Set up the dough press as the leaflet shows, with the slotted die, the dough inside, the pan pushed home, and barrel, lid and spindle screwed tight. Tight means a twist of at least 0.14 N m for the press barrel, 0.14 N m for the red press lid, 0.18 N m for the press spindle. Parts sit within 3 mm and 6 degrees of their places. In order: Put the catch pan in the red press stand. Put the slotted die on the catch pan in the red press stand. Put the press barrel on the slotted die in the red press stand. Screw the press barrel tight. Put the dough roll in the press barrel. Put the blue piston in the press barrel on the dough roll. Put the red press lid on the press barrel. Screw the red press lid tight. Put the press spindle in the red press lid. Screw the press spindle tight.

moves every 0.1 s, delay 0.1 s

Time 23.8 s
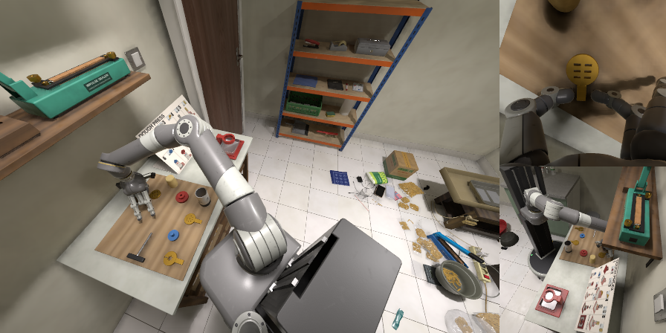C552 R362699356501600500536500407028t500473658i530625657m500524660r470625657e452592358

hold
R500500500
hold
Rt500503500m500496500
Rt500504500m500495500
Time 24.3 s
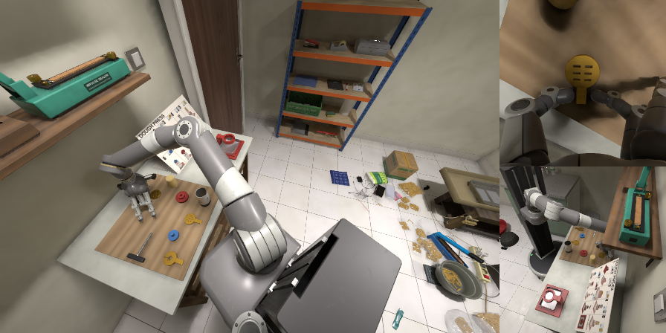C552 R362701356500600500536500407028t500473658i530625657m500524660r470625657e452592358

Rt500504500m500495500
Rt500504500m500495500
Rt500504500m500495500
Rm500495500
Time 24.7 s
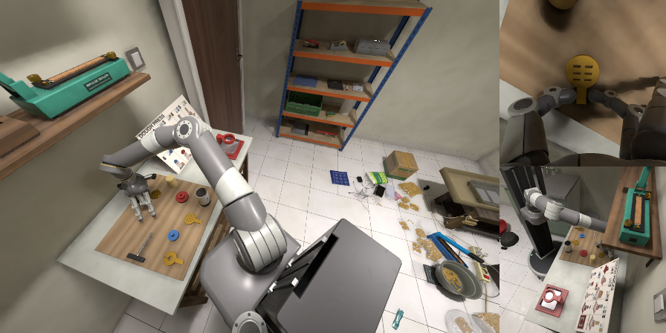C552 R362701356500600500536500407018t500477658i530625657m500518660r470625657e452592358

Rt500504500m500495500
Rt500504500m500495500
Rt500504500m500495500
Rt500503498i500499501m500494497r500499500
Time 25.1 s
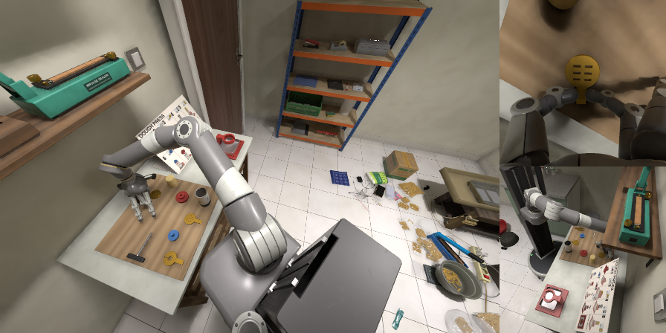C552 R361700356500600500536500407011t500480659i530625657m500514661r470625657e452592358

Rt500510493i500496504m500484489r500496503
Rt500516488i500493506m500474481r500493506
Rt500518488i500492507m500471479r500492506
Rt500520487i500490508m500470478r500492506
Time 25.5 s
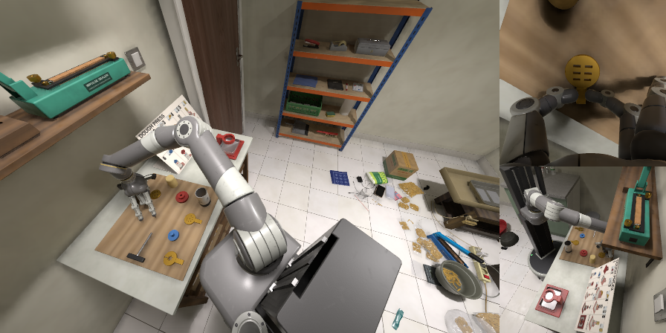C552 R362700356500600500536500407010t500481659i530619662m500514661r470620661e452592358

Ri500493505r500492506
Ri500494504r500492505
Ri500495503r500492505
R500500501i500494504r500492505
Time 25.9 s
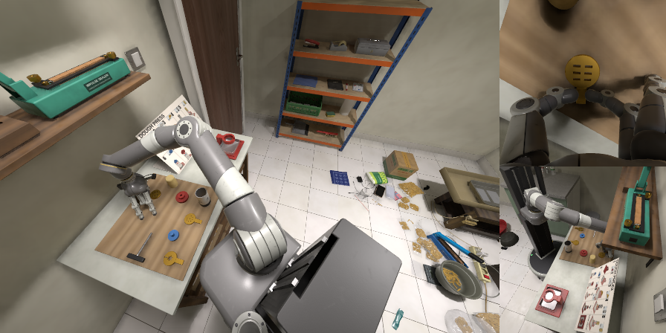C552 R362700356500600500536500407010t500481659i530612668m500514661r470610668e452592358

R500497501500500501500i500492505r500492505
R500493501i500492505r500492505
R500490500m500470479r500492505
R500488499i500496502r500491504
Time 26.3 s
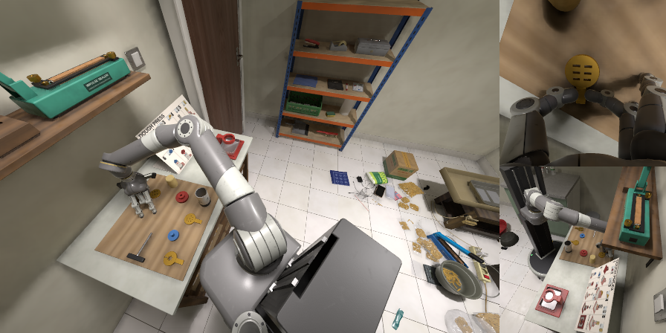C552 R362698356500600500536500407010t500480660i530604672m500513661r470602673e453591358

R500487499
R500487500i500497501r500495502
R500491500i500497501r500498501
Ri500496502
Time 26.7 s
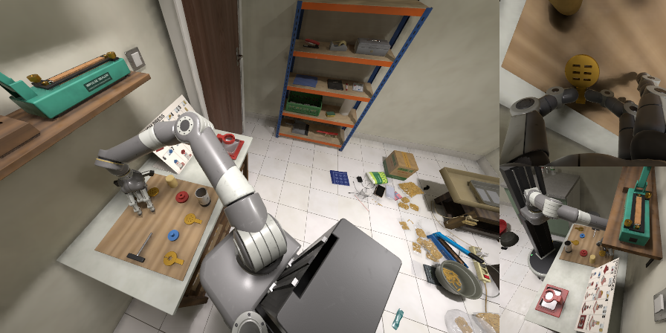C552 R361693356499600500536500407010t500480660i530600674m500513661r470595676e454588357

Ri500496502
hold
R501499500
R501495500i500498501
R500492500
R500490500
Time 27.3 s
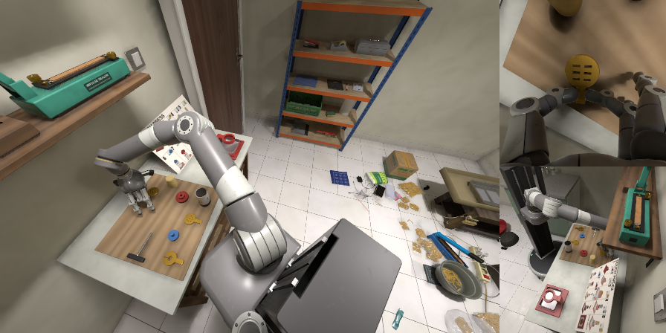C552 R362692356499600500536500407010t500480660i530596676m500513661r470595676e454587357

R501488501500501499500
R506481504500505500500e509490502
R513472507500511500500e518484504
R525464514500517500500
